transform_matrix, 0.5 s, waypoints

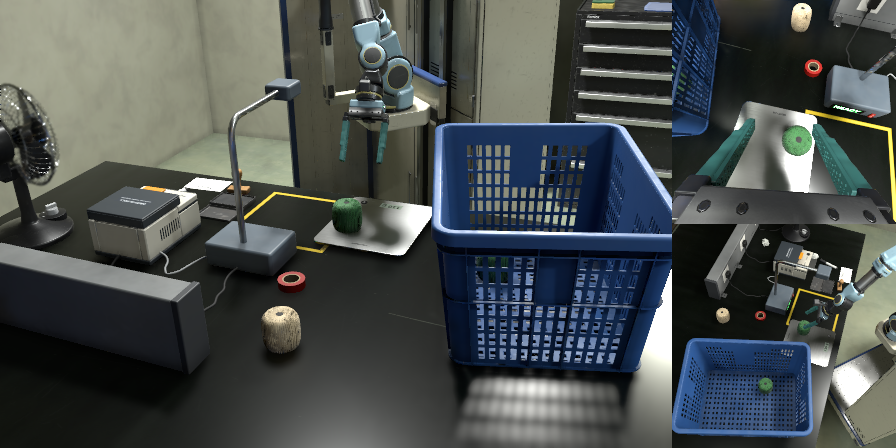R 564 -386 211, 47 -36 -81, -60 -80 0, 80. Camera 2062 -988 841, -84 30 -45, 35 93 -5
matrix: 0.645 -0.604 0.468 0.564 -0.488 -0.797 -0.356 -0.386 0.588 0.001 -0.809 0.211; gripper: 0.080

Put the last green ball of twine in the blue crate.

matrix: 0.666 -0.609 0.430 0.524 -0.510 -0.793 -0.333 -0.410 0.544 0.002 -0.839 0.124
